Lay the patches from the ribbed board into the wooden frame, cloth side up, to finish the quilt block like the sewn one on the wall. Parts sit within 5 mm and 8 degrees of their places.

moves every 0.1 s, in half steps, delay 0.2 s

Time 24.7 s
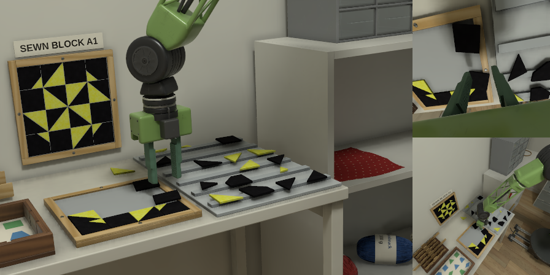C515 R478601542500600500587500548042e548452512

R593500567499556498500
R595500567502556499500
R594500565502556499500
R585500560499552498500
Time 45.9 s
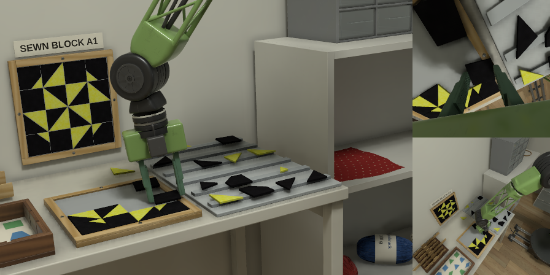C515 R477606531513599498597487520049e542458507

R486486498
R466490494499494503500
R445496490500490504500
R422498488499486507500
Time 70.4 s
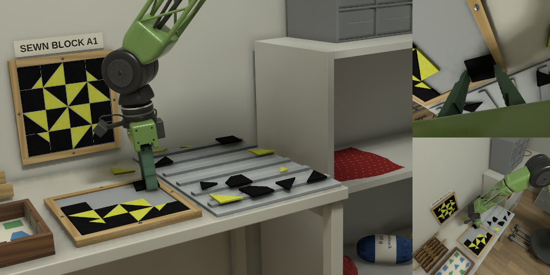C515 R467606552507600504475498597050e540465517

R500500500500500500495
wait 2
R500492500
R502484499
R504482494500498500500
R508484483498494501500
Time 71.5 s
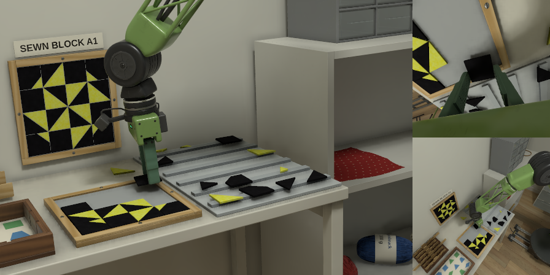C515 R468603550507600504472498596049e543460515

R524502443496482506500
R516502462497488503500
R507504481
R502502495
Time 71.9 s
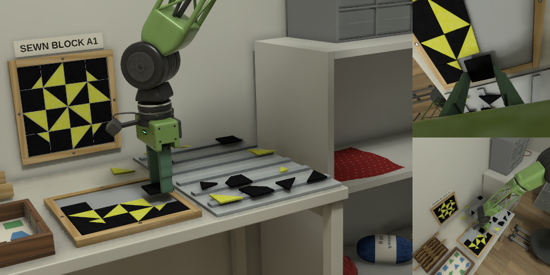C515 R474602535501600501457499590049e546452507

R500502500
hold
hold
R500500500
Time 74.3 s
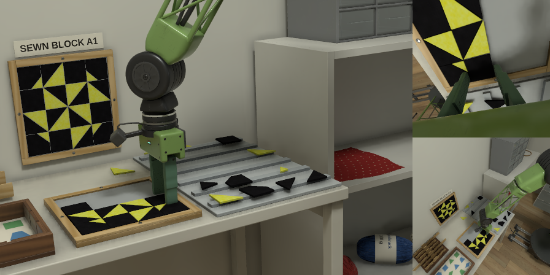C515 R476606531500600500454499589055e545453507

R497486508500504500500
R489490523500512500500
R475494542500522500500
R462498566500534500500
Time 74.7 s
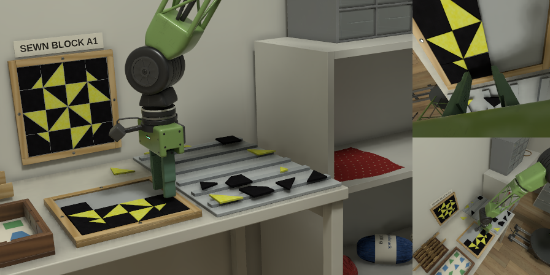C515 R475604531500600500455499589042e546452507

R451502584500544500500
R444502598498550501500
R440500605498552501500
R440500605500554500500
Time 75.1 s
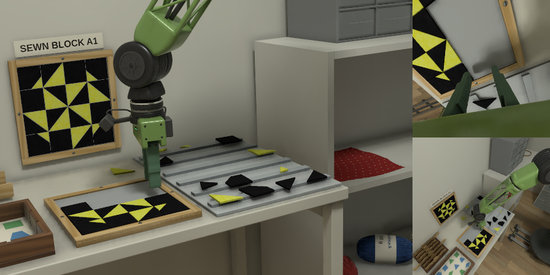C515 R468603545500600500478500598042e544458514

R440500605502554499500
R444502598501550502500
R451502584501544502500
R463502563501532502500
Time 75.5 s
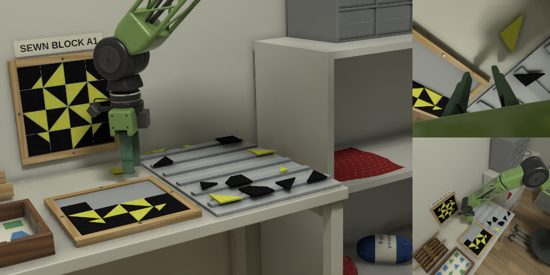C515 R454603568501600500519500598042e539473527

R475504542501520502500
R488504521503512501500
R494504507
R498504501500500500500
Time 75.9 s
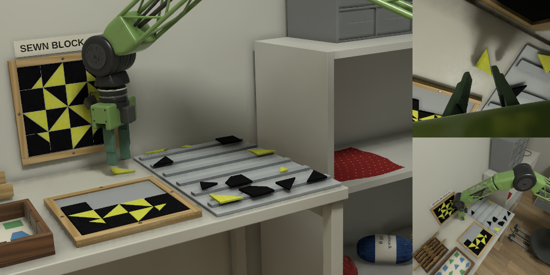C515 R446604583500600500544500590042e536485535

hold
R500502500
hold
hold
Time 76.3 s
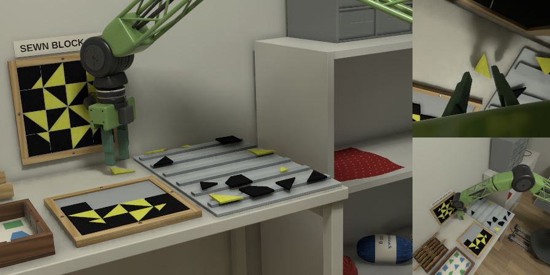C515 R445604584500600500545500589042e535486536

R500508500
R500514500
R500518500500502500500
R500518500
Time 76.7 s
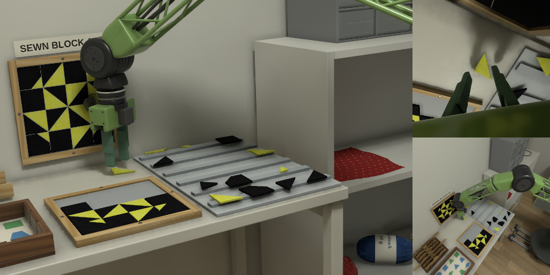C515 R445605584500600500545500589042e535487536

R500516500
R500514500
R500508500
hold
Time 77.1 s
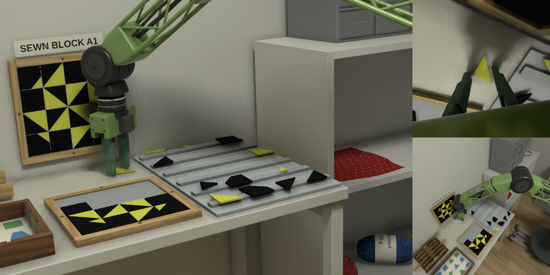C515 R445609584500600500546500589042e534489536

R500502500
R500502500500500500488
hold
hold
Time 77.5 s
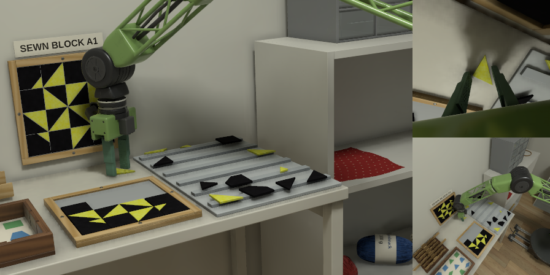C515 R445610584500600500546500589042e534489537

hold
hold
R500500500500500500495
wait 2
R500486500
R499472498
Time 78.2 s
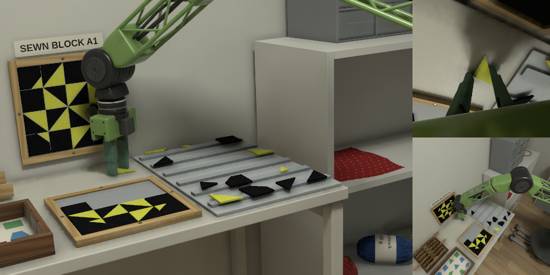C515 R445610584500600500546500589034e534490537

R500466496
R499472489500498500500
R500482471
R499492454500496500500
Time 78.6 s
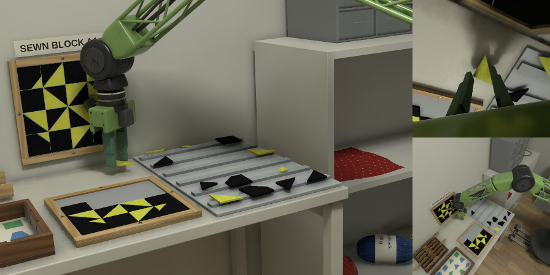C515 R445605583500600500546500589034e535487536

R498498433500494500500
R499498417500494500500
R500498405500492500500
R499500403499492498500
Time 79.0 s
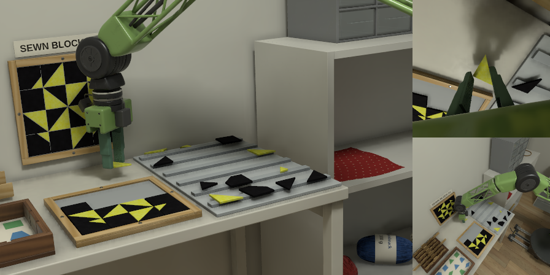C515 R445603571500600500543500590034e535481530

R499500402499492498500
R499502402500492500500
R499500402500492500500
R498498406500492500500
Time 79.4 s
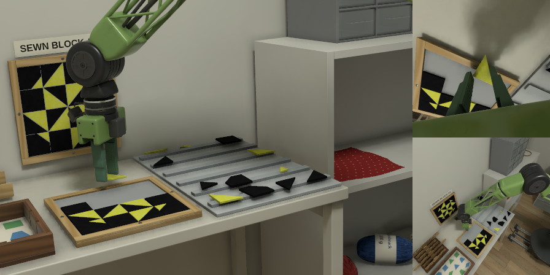C515 R445603550500600500537500593034e534474517

R498500419500492500500
R498502435497494499500
R500502456497496499500
R499502474
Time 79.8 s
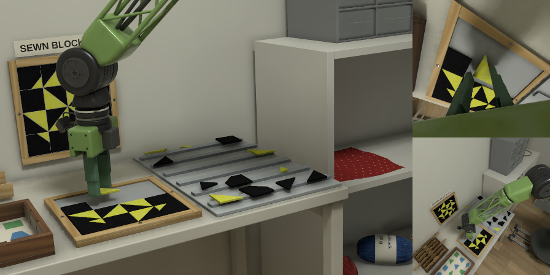C515 R445603530500600501531499595034e533469505

R499502489
hold
R500502500
R500502500
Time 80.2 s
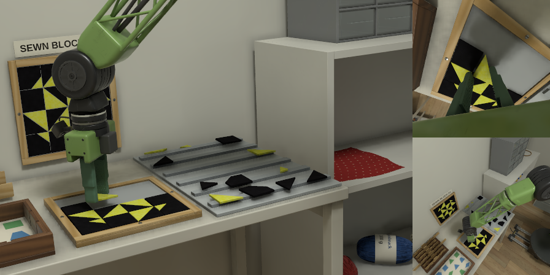C515 R444604525500600500530500595034e532469501

hold
hold
hold
R500504500
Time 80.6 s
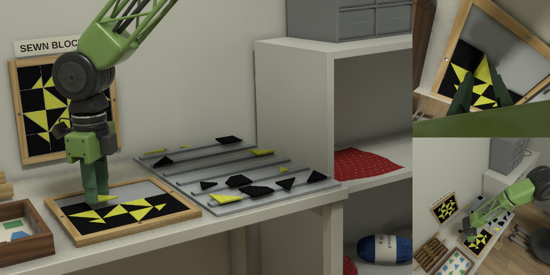C515 R445604525500600500530500595034e532469501

R500508500
R500510500
R500510500
R500510500
R500508500
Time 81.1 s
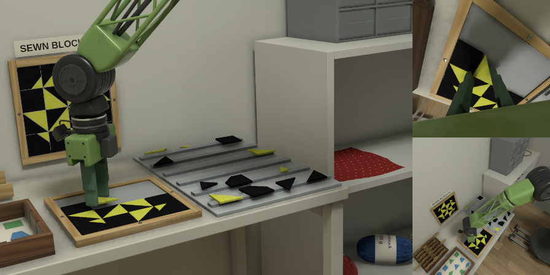C515 R445606525500600500530500595034e531470502

R500504500
R499502498
hold
R500500496
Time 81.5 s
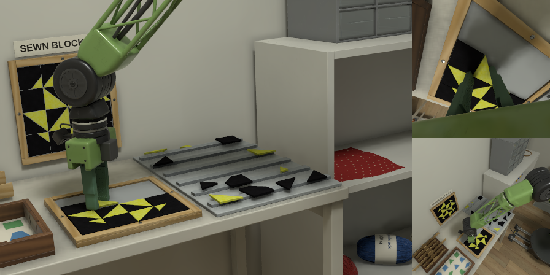C515 R444607525500600500530500595034e531471502

hold
hold
hold
R500500500500500500510
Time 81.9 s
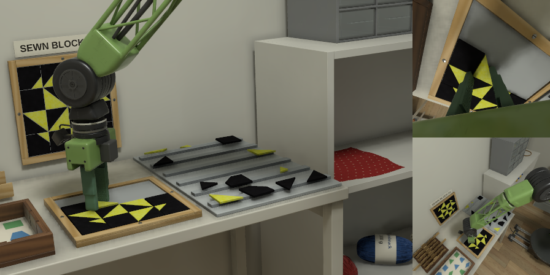C515 R444607525500600500530500595034e531471501

R500500500500500500503
R500494500
R500484500
R503476501500500500505
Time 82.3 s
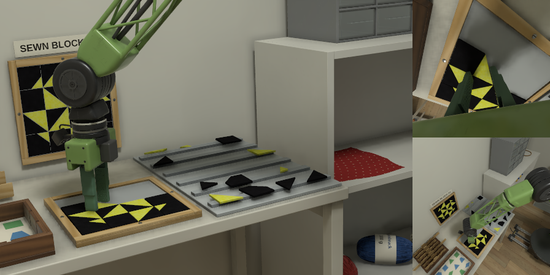C515 R444607525500600500530500595037e531471501

R507474501500502500500
R522478505500510500500
R542486509500518500500
R567494516500528500500
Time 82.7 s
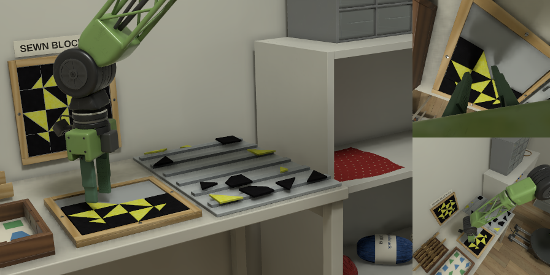C515 R446602525500600500532500595042e533468501

R591498520500538500500
R608498523500546500500
R613498525500548500500
R616500526499550498500
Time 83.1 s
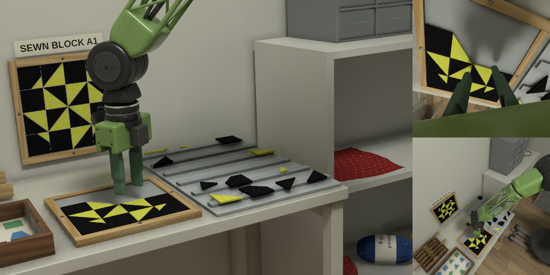C515 R462601529499600500554500584042e540458503

R617500525499550498500
R618500527499550498500
R620498526499550498500
R618500527499550498500
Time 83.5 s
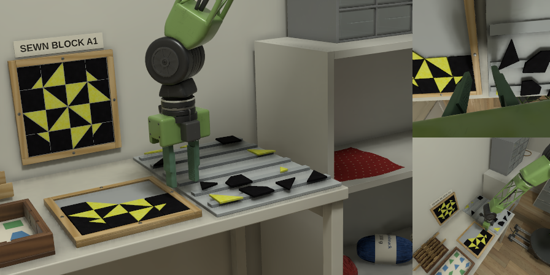C515 R488601534499600500582500558042e552447508

R617500525500550500500
R617500525502550499500
R617500525501550497500
R616500526499550498500
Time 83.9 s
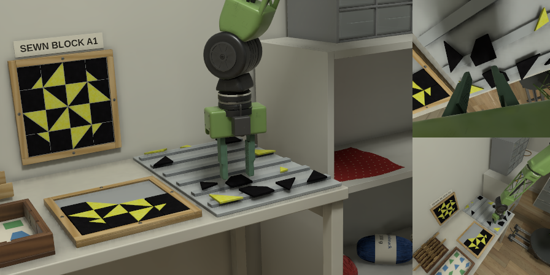C515 R511601539499600500596501527042e564437514

R614500527499548498500
R603500523499544498500
R588500519500538500500
R567500516500528500500
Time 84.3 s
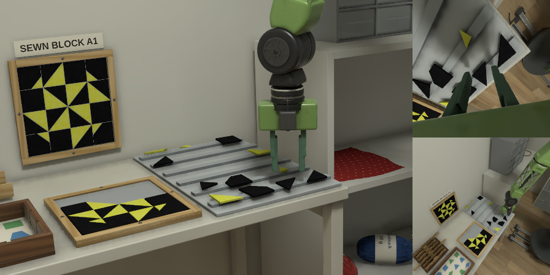C515 R540601546500600500599500485042e576431522

R542500509499518498500
R520500504499510498500
hold
R503500501
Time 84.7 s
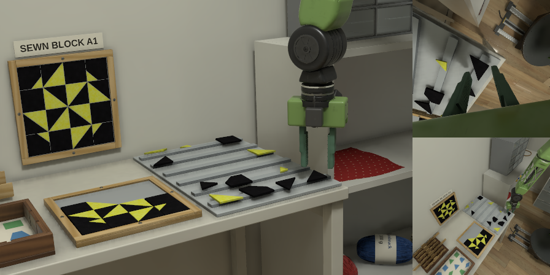C515 R552601548500600500594500467042e583428527

R500500500
hold
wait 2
R500506500
R500514500
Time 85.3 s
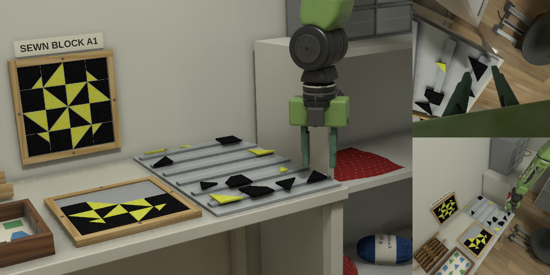C515 R553601548500600500594500465042e583428527

R498518501
R500518500
R500518500
R500514500
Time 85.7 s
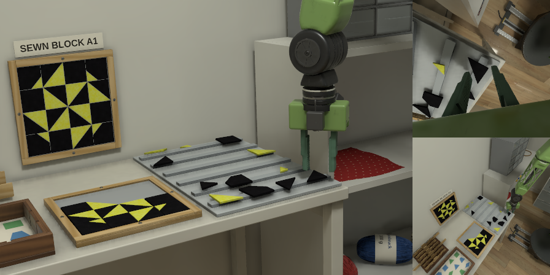C515 R553603549500600500594500465042e582430528

R500508500
R500504500
hold
hold
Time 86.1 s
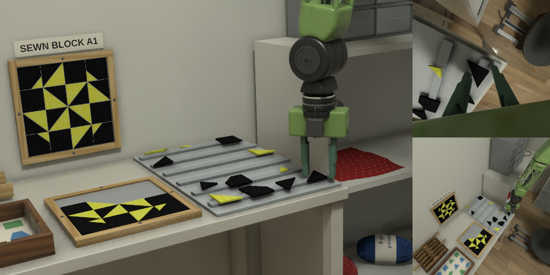C515 R553606549500600500594500465042e580432530

R500500500500500500488
hold
hold
hold
